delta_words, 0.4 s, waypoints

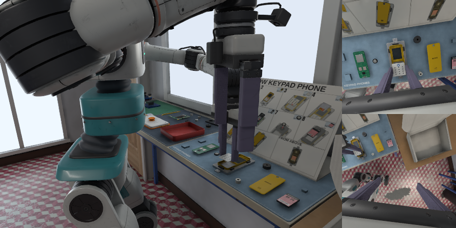R 107 154 415, 0 100 0, 8 0 -100, 128. L 182 358 721, 0 100 0, 54 0 -84, 43. Base. Camera 1187, -1 28 96, 100 3 0

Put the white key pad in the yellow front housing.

L down 13 close 4 B500500500
